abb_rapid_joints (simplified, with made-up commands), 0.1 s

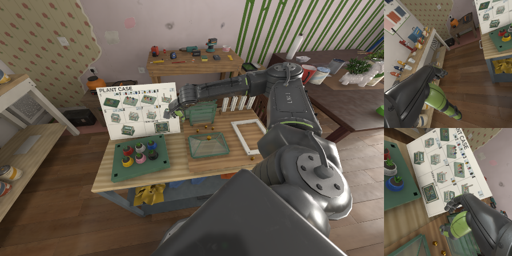R joints 98 63 -111 113 50 -60 54, 508 -303 166, 3 -20 -98, 99 11 0, 40, tips 15 19 124, 23 74 125, 7 74 125, -10 40 67, -22 39 60. L joints 69 125 -49 132 105 -63 15, 279 425 344, 0 0 -100, -100 0 0, 96, tips 15 12 123, 21 -106 124, 4 -106 125, -13 -107 122, -28 -104 102. Torso joints 457. Base. Head -39 48. Camera 83 -49 624, 53 -42 -74, -63 -78 0
T_ROB_R: MoveAbsJ [98.4,63.0,-110.9,113.1,50.0,-59.7,54.4], v10, fine, tool0;
T_ROB_R: g_MoveTo 39.8;
T_ROB_R: Set_thumb [15.1,19.3,124.0];
T_ROB_R: Set_index [23.5,74.0,125.4];
T_ROB_R: Set_middle [6.6,74.3,124.9];
T_ROB_R: Set_ring [-10.0,40.3,66.5];
T_ROB_R: Set_little [-21.7,39.3,59.8];
T_ROB_L: MoveAbsJ [68.8,124.5,-49.2,131.8,105.5,-62.7,15.0], v10, fine, tool0;
T_ROB_L: g_MoveTo 96.0;
T_ROB_L: Set_thumb [15.0,12.0,123.1];
T_ROB_L: Set_index [21.1,-105.6,124.2];
T_ROB_L: Set_middle [4.0,-106.2,125.3];
T_ROB_L: Set_ring [-12.6,-106.9,121.5];
T_ROB_L: Set_little [-28.2,-104.4,102.2];
Set_torso [456.6];
Set_base [0.0,0.0,0.0];
Set_head [-38.7,47.6];

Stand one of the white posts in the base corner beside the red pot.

T_ROB_R: MoveAbsJ [98.5,68.6,-110.3,110.4,51.5,-59.1,51.1], v400, fine, tool0;
T_ROB_R: g_MoveTo 39.9;
T_ROB_R: Set_thumb [15.3,19.1,123.9];
T_ROB_R: Set_index [23.5,73.7,125.3];
T_ROB_R: Set_middle [6.5,74.4,124.9];
T_ROB_R: Set_ring [-10.0,40.3,66.8];
T_ROB_R: Set_little [-21.5,39.3,59.9];
T_ROB_L: MoveAbsJ [68.8,124.6,-49.5,131.9,105.2,-62.4,15.0], v20, fine, tool0;
Set_torso [458.6];
